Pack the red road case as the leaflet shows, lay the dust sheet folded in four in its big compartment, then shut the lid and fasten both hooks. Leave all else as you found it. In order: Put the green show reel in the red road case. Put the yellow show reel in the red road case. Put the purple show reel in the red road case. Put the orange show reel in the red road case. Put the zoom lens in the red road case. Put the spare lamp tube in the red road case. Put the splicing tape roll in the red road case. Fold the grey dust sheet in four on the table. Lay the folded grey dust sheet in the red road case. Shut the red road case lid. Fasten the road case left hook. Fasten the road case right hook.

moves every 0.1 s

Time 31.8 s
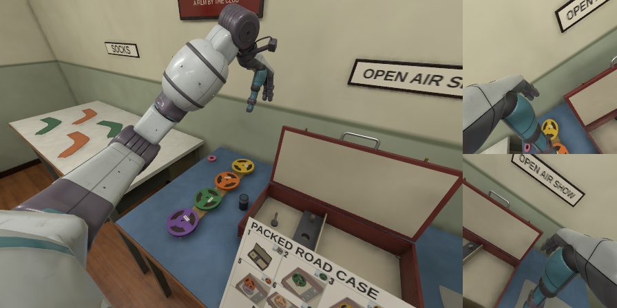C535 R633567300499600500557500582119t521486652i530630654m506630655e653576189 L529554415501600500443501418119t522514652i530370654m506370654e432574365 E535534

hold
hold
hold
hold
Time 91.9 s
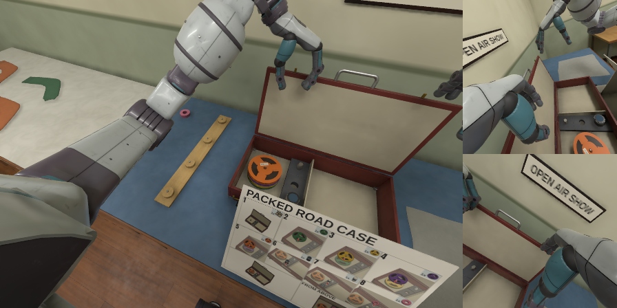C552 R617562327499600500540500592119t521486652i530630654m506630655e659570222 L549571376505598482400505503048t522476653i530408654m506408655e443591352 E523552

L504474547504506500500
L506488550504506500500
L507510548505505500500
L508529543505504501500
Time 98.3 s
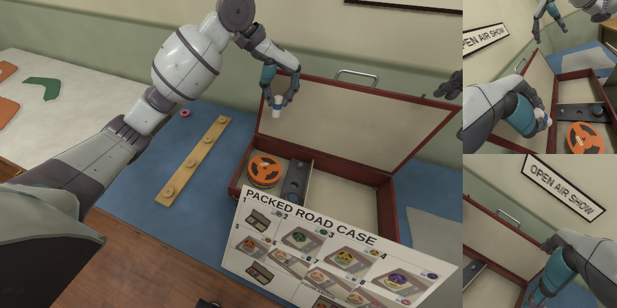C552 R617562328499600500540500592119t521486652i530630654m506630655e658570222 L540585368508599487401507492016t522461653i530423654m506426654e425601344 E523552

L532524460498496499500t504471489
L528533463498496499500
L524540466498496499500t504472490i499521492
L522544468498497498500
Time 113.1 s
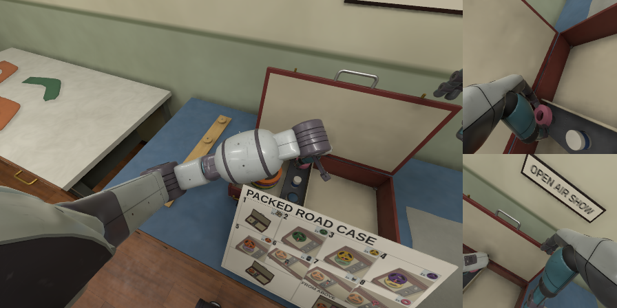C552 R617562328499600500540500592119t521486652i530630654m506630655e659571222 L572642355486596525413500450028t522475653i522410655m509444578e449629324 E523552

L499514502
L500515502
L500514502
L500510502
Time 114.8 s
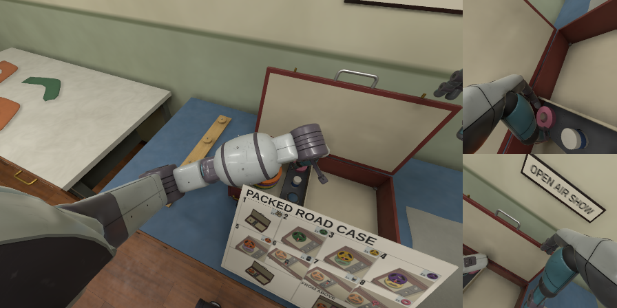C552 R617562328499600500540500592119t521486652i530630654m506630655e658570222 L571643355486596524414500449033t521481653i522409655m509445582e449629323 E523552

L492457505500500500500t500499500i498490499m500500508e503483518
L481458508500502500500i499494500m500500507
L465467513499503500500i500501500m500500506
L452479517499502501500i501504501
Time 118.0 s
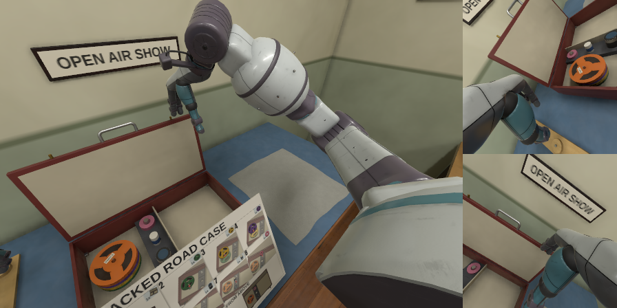C538 R456566373500600499429500571119t521486652i530630654m506630655e570575373 L363618275472596498504500400035t521480653i521404655m509446593e376601142 E455537

E363471
E389476
E419482
E452489
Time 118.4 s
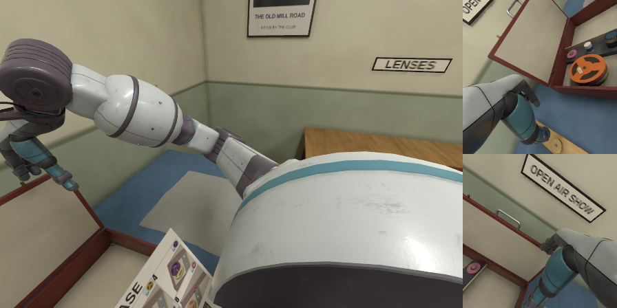C531 R393568332500600499404500527119t521486652i530630654m506630655e491577388 L360620200476596485553500415035t521480653i521404655m509446593e436603092 E425531

hold
hold
hold
hold
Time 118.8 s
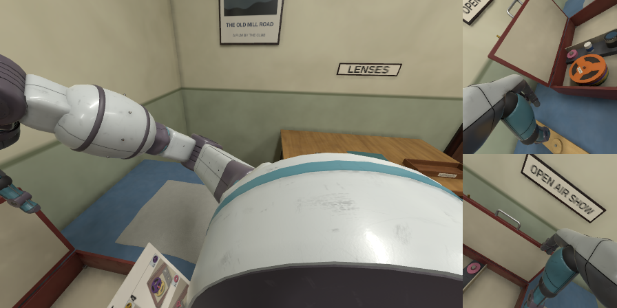C530 R385569323500600499402500519119t521486652i530630654m506630655e478577386 L363621189477596483559500419035t521480653i521404655m509446593e448604087 E420530

hold
hold
L496488501
L492475503
L486464506
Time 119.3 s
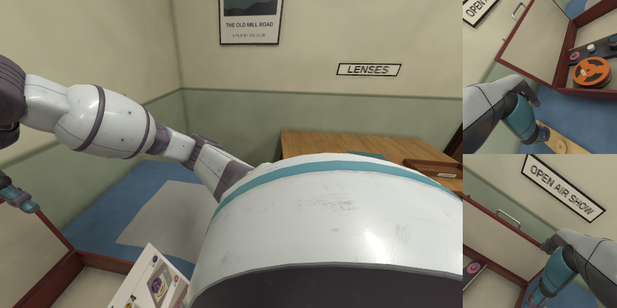C530 R385568323500600499402500519119t521486652i530630654m506630655e478577386 L360614190477596483559500419035t521480653i521404655m509446593e445603088 E420530

L482462507
L479461508
L480463508500499500500
L483468507
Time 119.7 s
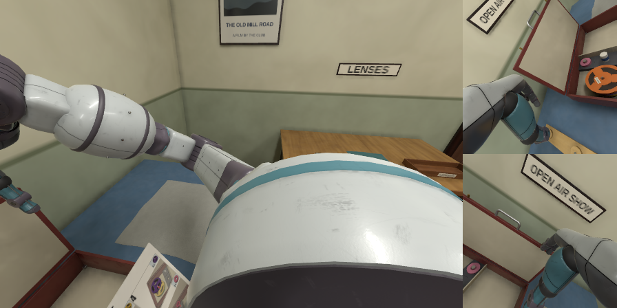C530 R385569323500600499402500519119t521486652i530630654m506630655e478577386 L353599193478596483560500420035t521480653i521404655m509446593e433600095 E420530

L487475505
L493487503
L498496501
hold
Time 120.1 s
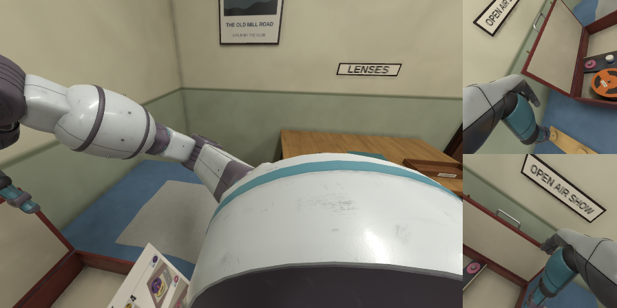C530 R385569323500600499402500519119t521486652i530630654m506630655e478577386 L350594194478596483560500420035t521480653i521404655m509446593e428598099 E420530

hold
hold
L500500500 B500499500
B499497500
B498495500
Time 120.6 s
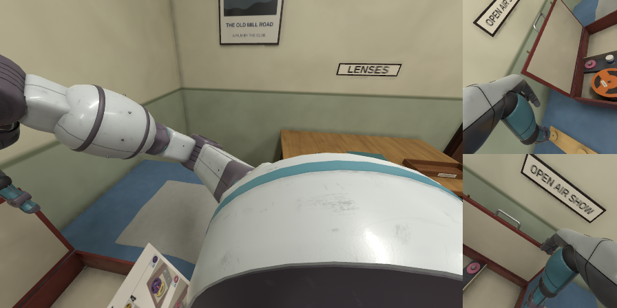C530 R385569323500600499402500519119t521486652i530630654m506630655e478577387 L350594194478596483560500420035t521480653i521404655m509446593e428598099 E420530

B497493500
B497490500
B496488500
B495486500
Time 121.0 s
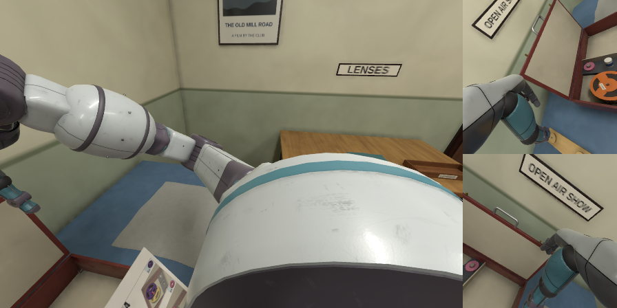C530 R385568323500600499402500519119t521486652i530630654m506630655e478577387 L350594194477596483560500420035t521480653i521404655m509446593e428598099 E420530

B494485500
B494482500
B493480500
B493478500
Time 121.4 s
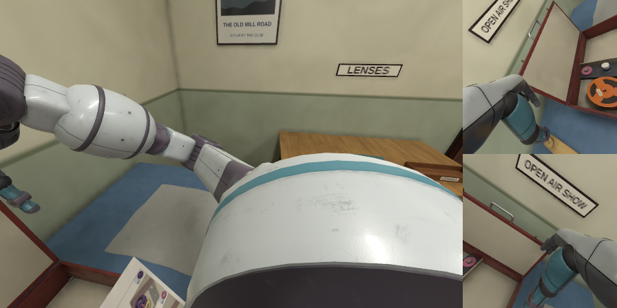C530 R385568323500600499402500519119t521486652i530630654m506630655e478577387 L350594194477596483560500420035t521480653i521404655m509446593e428598099 E420530

B492477500
B491475501
B490473501
B490471500
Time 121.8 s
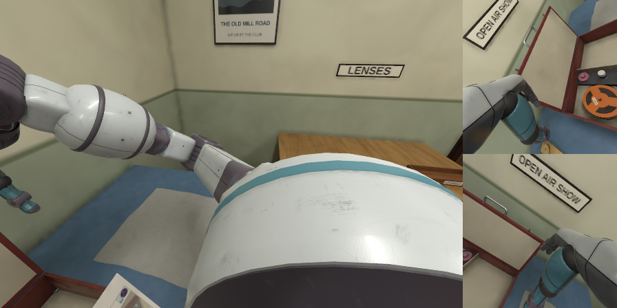C530 R385569323500600499402500519119t521486652i530630654m506630655e478577386 L350594194478596483560500420035t521480653i521404655m509446593e428598099 E420530

B490470500
B489468500
B488467500
B488465500
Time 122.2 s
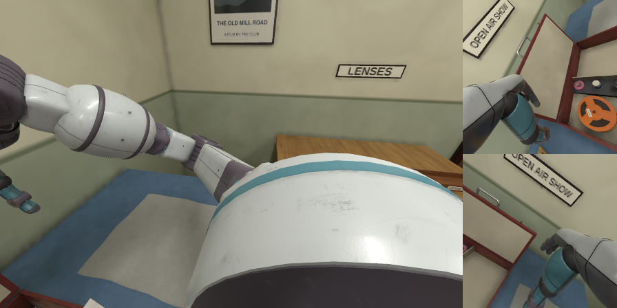C530 R385569323500600499402500519119t521486652i530630654m506630655e478577386 L350594194478596483560500420035t521480653i521404655m509446593e428598099 E420530

B488464500
B487463501
B486462500
B486461500
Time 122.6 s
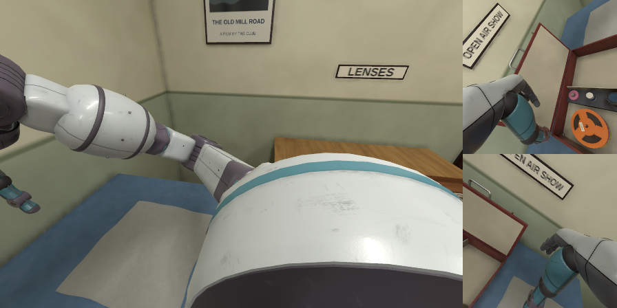C530 R385569323500600499402500519119t521486652i530630654m506630655e478577386 L350594194478596483560500420035t521480653i521404655m509446593e428598099 E420530

B486460500
B486459501
B486458501
B485458500
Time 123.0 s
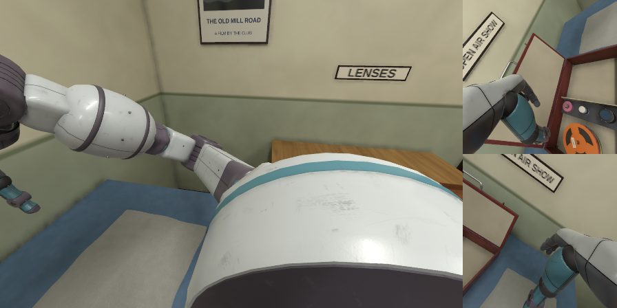C530 R385569323500600499402500519119t521486652i530630654m506630655e478577386 L350594194477596483560500420035t521480653i521404655m509446593e428598099 E420530

B485457500
B485457500
B485457500
B485457500
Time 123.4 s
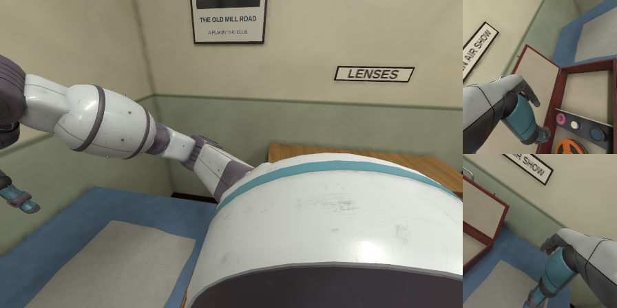C530 R385569323500600499402500519119t521486652i530630654m506630655e478577386 L350594194477596483560500420035t521480653i521404655m509446593e428598099 E420530

B485457500
B485456501
B485457501
B485457501
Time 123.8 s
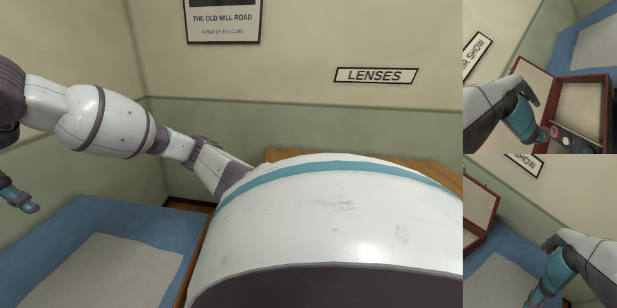C530 R385569323500600499402500519119t521486652i530630654m506630655e478577386 L350594194477596483560500420035t521480653i521404655m509446593e428598099 E420530

B485458500
B485458500
B485459500
B486459500
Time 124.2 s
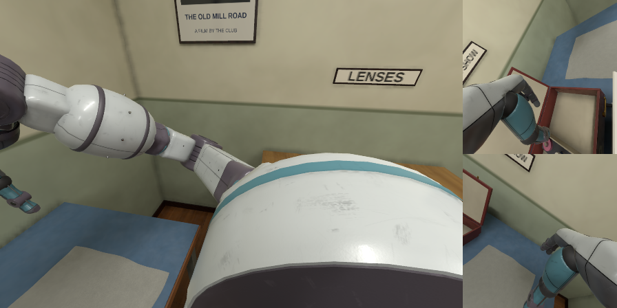C530 R385569323500600499402500519119t521486652i530630654m506630655e478577386 L350594194477596483560500420035t521480653i521404655m509446593e428598099 E420530

B486460500
B487461500
B487462500
B487463500
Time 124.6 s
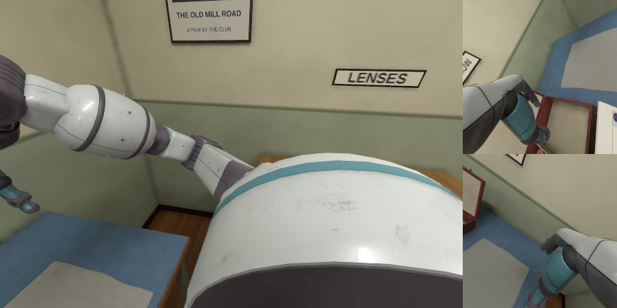C530 R385569323500600499402500519119t521486652i530630654m506630655e478577386 L350594194477596483560500420035t521480653i521404655m509446593e428598099 E420530

B487465501
B488466501
B489468500
B489469500
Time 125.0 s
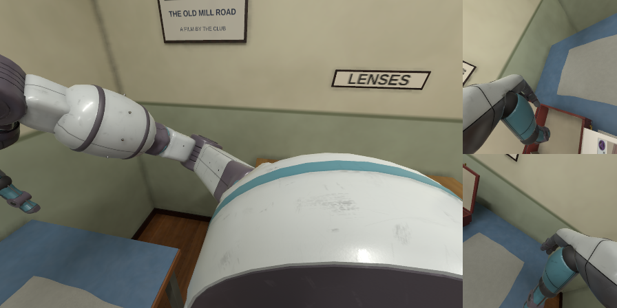C530 R385568323500600499402500519119t521486652i530630654m506630655e478577386 L350594194477596483560500420035t521480653i521404655m509446593e428598099 E420530

B490470500
B490472500
B491474500
B491476500
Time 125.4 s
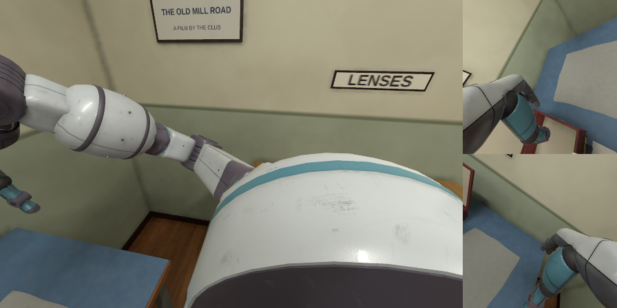C530 R385569322500600499402500519119t521486652i530630654m506630655e478577386 L350594194477596483560500420035t521480653i521404655m509446593e428598098 E420530

B492477500
B493479500
B494481500
B494483500
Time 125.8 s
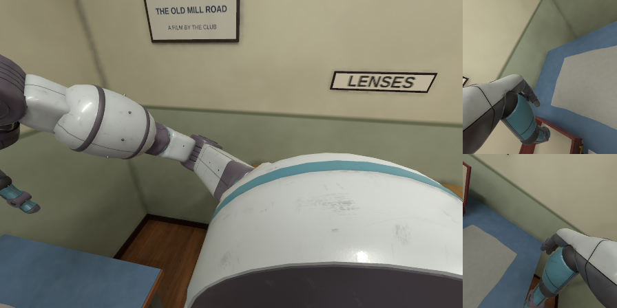C530 R385569322500600499402500519119t521486652i530630654m506630655e478577386 L350594194477596483560500420035t521480653i521404655m509446593e428598099 E420530

B495485500
B496487501
B496490501
B497492500
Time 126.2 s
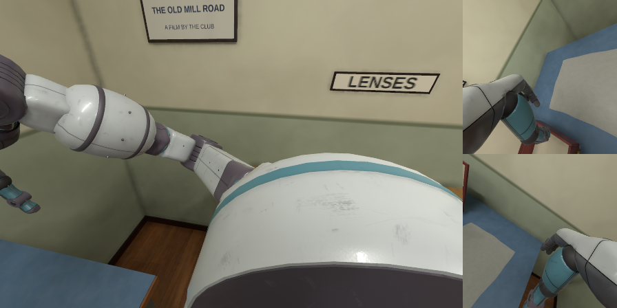C530 R385569322500600499402500519119t521486652i530630654m506630655e478577386 L350594194477596483560500420035t521480653i521404655m509446593e428598099 E420530

B498494499
B499496500
hold
hold
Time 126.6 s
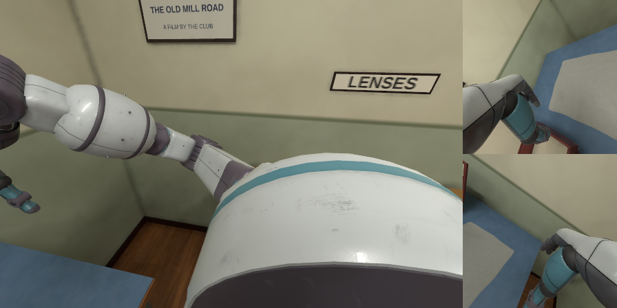C530 R385569322500600499402500519119t521486652i530630654m506630655e478577386 L350594194477596483560500420035t521480653i521404655m509446593e428598099 E420530

hold
E503501
E519504
E544509
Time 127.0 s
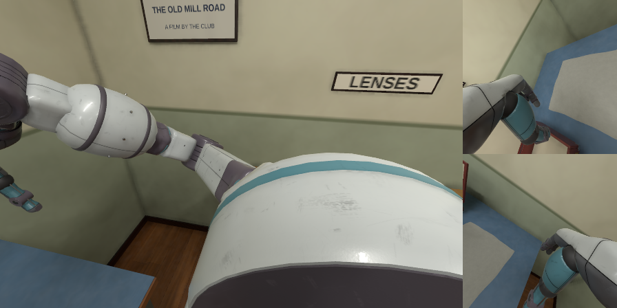C530 R386568324500600499402500520119t521486652i530630654m506630655e480577387 L350594196477596483559500419035t521480653i521404655m509446593e426598100 E421530

E576514
E607520
E633525
E653529
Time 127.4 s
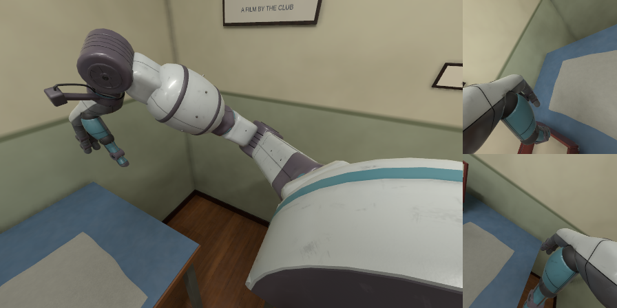C534 R428567360500600499416500555119t521486652i530630654m506630655e539576384 L347593254473596493525500403035t521480653i521404655m509446593e384596137 E443534

E666531
E670531
E666531
E653528
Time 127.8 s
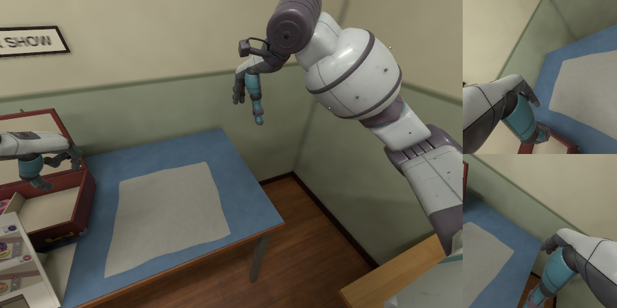C542 R527565378499600500470500595119t521486652i530630654m506630655e628574326 L398590348474596512458500409035t521480653i521404655m509446593e351594235 E482541

E633525
E606520
E574514
hold
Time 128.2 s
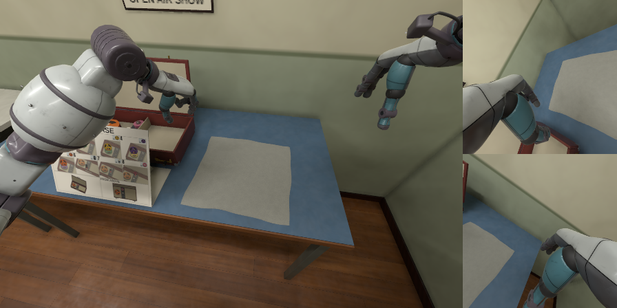C547 R594563349499600500519500598119t521486652i530630654m506630655e657572256 L465589385483596523420500440035t521480653i521404655m509446593e370592307 E511547

hold
hold
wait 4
Li500499500
Lt500506501i501492501m499499509
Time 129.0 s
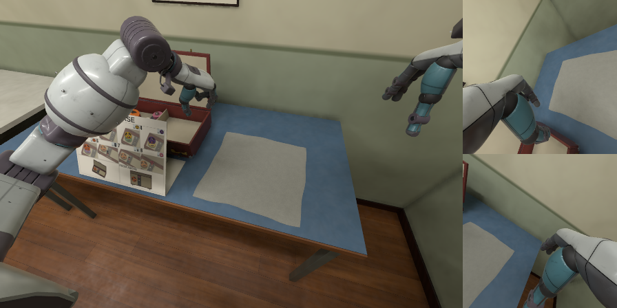C548 R601563343499600500526500597119t521486652i530630654m506630655e658572245 L476588387485596524416500446035t521480653i521404655m509446593e375592316 E515548

Lt500517502i504481502m498493533
Lt500525500i505472499m497462555
Lt500525498i507475498m498436550
Lt500519497m499440528
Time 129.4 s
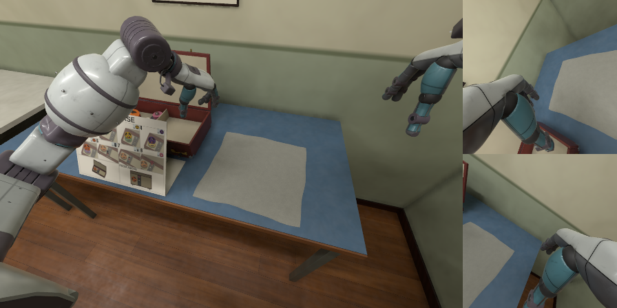C548 R601563343499600500526500597119t521486652i530630654m506630655e658572245 L476588387485596524416500446088t521503654i526377655m505413648e375592316 E515548

Li504494499m501464507
Lm500480500
hold
R499502501t500501500i500499500m500499500 L500502500t500499500i500504501m500502499
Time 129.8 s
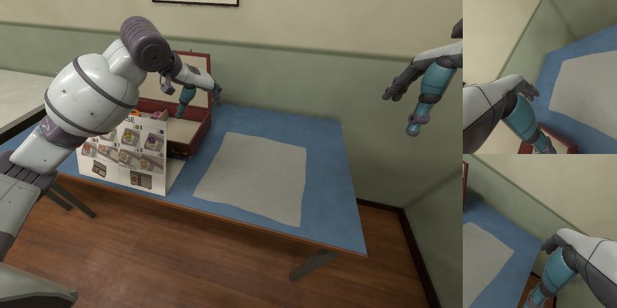C548 R601563343499600500526500597119t521486652i530630654m506630655e658572245 L476588387485596524416500446119t521514652i530370654m506372655e375592316 E515548

R494512504t500504501i500496501m500495500 L503514502499495498500t500495501i500507501m500510500
R488526509500501500500t500508501i500492501m500492500 L506529504498490497500t500492502i500509501m500512500
R484541511t500510501i500490501m500490500 L508545505497487495500t500490501i500510500m500510500
R484549512501501499500t500511500i500489500m500489500 L508553506497485494500t500489501i500510500m500510500
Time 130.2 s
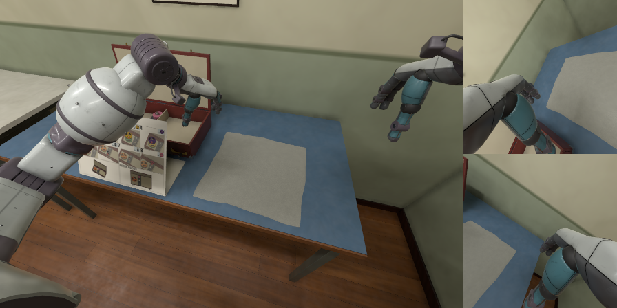C548 R598572346499600500527500596107t522494653i530621655m506623654e657576247 L478599388486597519423501437104t521506653i530381655m506384654e377598313 E515548

R485553511501501499500t500511500i500490500m500489500 L507558505496483494500t500489500i500510500m500511500
R484552511t500511500i500490500m500489500 L507558504496483494500t500490500i500510500m500511500
R483552511501501500500t500511500i500490500m500489500 L509557505497482494500t500490500i500511500m500511500
R482551513501501500500t500511500i500489500m500489500e489523501 L511557506497482494500t500490500i500511500m500505500
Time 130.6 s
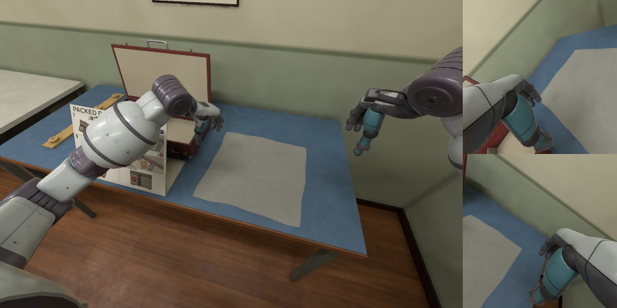C548 R591593351500600501528499596081t522508653i530608655m506609654e653587246 L481622390491599510440503420077t521493654i530394655m506397654e380610306 E515548

R481551514t500505500i500496500m500494500e488523503 L513557508497482493500t500490500i500504500m500505500
R481550514501501500500t500508500i500496500e486523504 L514555509497482493500t500492500i500504500
R480551514501502500500t500499500i500499500m500499500 L511549508497485494500t500496500i500505500m500504500
R481550513t500502500i500496500m500496500 L507539505498488496500t500502500i500501500m500501500
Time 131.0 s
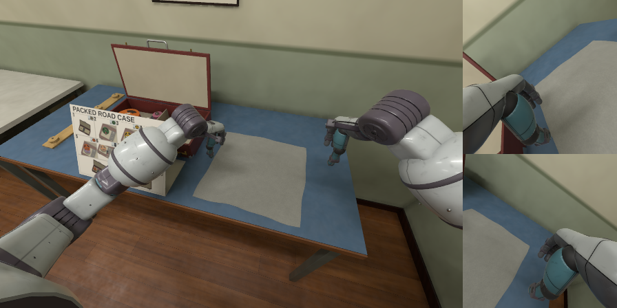C548 R583614356500600501530499595066t522516653i530602655m506603654e647597247 L487644392499600503462502408061t521483654i530401655m506402654e389623300 E515548

R481551512501501499500t500504500m500498500 L503524502499493498500t500499500i500501500
R482551512501501499500t501518498i500489499m500494499 Lm500499500
R483551512t500501500i500499500m500498500e484522501 L500500501501499500500
R485551511501501500500t500497500i500501500e485520500
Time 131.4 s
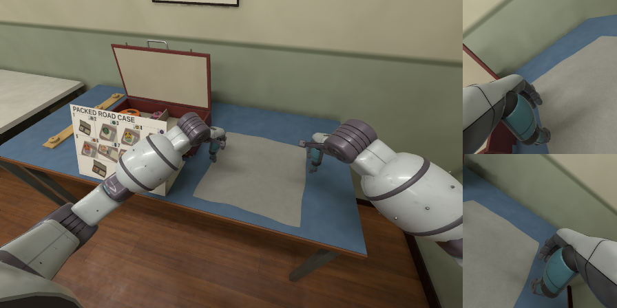C548 R576635362501600501531499595050t522526652i530594654m506598654e640607249 L487650393501600502468502405061t522483654i530402655m506402654e391626298 E515548

R488544508t499492501e487518499
R492536505501501500500e489515498
R496520503
R498508501
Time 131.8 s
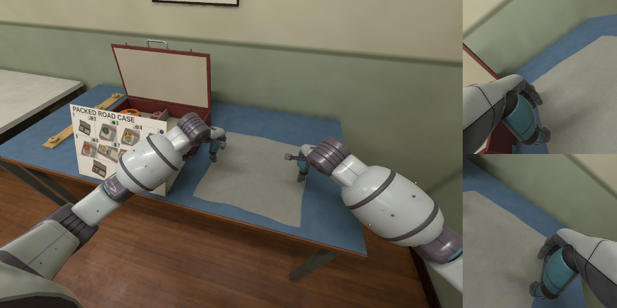C548 R572650364501600502532498595060t521518653i530598655m506598654e636613249 L487650393501600502468502405060t522483654i530402655m506402654e391626298 E515548

hold
hold
R500511500 L500511499
R500521500 L499521498
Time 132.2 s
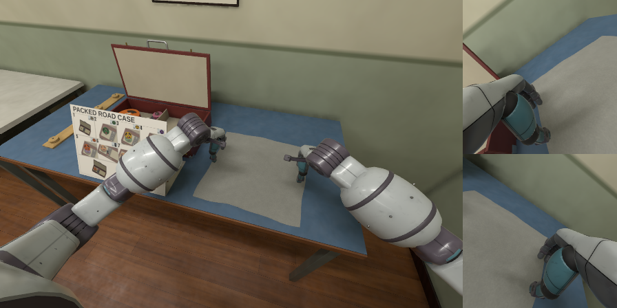C548 R572651365501600502532498595060t521517653i530598655m506598654e635614248 L487651393501600503468503405060t522483654i530402655m506402654e391627297 E515548

R499525500500499499500 L499525497
R499518501 L500518499
R500517500 L500517499
R500516499 L500516500
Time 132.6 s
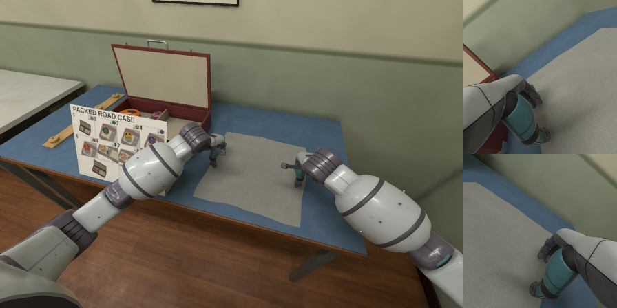C548 R572660364502600502531498595060t521517653i530598655m506598654e634617246 L487660392501600502468502405060t522483654i530402655m506402654e391629294 E515548

R500509500 L501509500
hold
R500504501 L500508500
hold
